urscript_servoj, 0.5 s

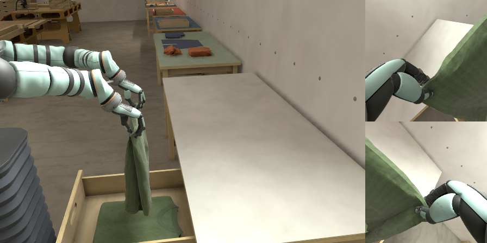R joints 98 47 -99 94 83 -67 99, 557 -104 1144, 0 0 -100, 100 0 0, 1, tips 20 35 103, 18 50 106, 6 47 105. L joints 69 41 -58 94 75 -97 93, 558 105 1142, 0 0 -100, -100 0 0, 2, tips 9 -34 103, 18 -47 105, 6 -50 106. Torso joints 410. Base. Camera 620 -943 1594, 10 89 -44, 99 -12 -2
servoj([1.7054, 0.8136, -1.7271, 1.6457, 1.4401, -1.1628, 1.7308]) # right
rq_move(253) # right
set_thumb([0.020, 0.035, 0.103]) # right
set_index([0.018, 0.050, 0.106]) # right
set_middle([0.006, 0.047, 0.105]) # right
servoj([1.2035, 0.7123, -1.0086, 1.6340, 1.3117, -1.6924, 1.6147]) # left
rq_move(248) # left
set_thumb([0.009, -0.034, 0.103]) # left
set_index([0.018, -0.047, 0.105]) # left
set_middle([0.006, -0.050, 0.106]) # left
set_torso([0.410])
set_base([0.000, 0.000, 0.0000])

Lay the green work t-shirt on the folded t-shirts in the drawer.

servoj([1.6645, 0.8421, -1.6232, 1.6770, 1.4372, -1.2564, 1.7354]) # right
rq_move(255) # right
set_thumb([0.018, 0.066, 0.084]) # right
set_index([0.016, 0.023, 0.092]) # right
set_middle([0.004, 0.035, 0.099]) # right
servoj([1.2183, 0.7285, -0.9935, 1.6692, 1.3256, -1.7239, 1.6386]) # left
rq_move(255) # left
set_thumb([0.018, -0.067, 0.083]) # left
set_index([0.016, -0.023, 0.092]) # left
set_middle([0.004, -0.035, 0.098]) # left
set_torso([0.359])
